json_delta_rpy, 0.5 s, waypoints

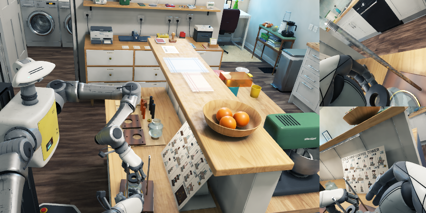R 524 -361 1090, -29 82 -50, 94 33 0, 19, tips 16 33 134, 25 69 135, 6 68 135, -11 69 131. L 535 -118 936, 11 16 -98, -84 54 0, 49, tips 13 -17 134, 26 -83 135, 8 -82 135, -11 -46 60. Base. Camera 591 -1080 1888, 3 86 -50, 100 1 8

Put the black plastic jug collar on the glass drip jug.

{"right": {"position": {"x": 0.1, "y": 0.4, "z": 0.1}, "grip": 0.19, "thumb": {"thumb_x": 0.4, "thumb_y": -0.3, "thumb_z": 0.1}, "index": {"index_x": -0.2, "index_y": -0.1, "index_z": 0.3}, "middle": {"middle_x": 0.0, "middle_y": 0.2, "middle_z": 0.1}, "ring": {"ring_x": 0.0, "ring_y": 0.1, "ring_z": 0.0}}, "left": {"position": {"x": -0.2, "y": 1.2, "z": -14.6}, "rotation": {"roll": -0.7, "pitch": 0.2, "yaw": 0.0}, "grip": 0.33, "thumb": {"thumb_x": -2.0, "thumb_y": -22.2, "thumb_z": -4.0}, "index": {"index_x": -1.1, "index_y": 11.0, "index_z": -1.8}, "middle": {"middle_x": 0.1, "middle_y": 9.9, "middle_z": -2.8}, "ring": {"ring_x": 0.0, "ring_y": 0.0, "ring_z": -0.3}}}
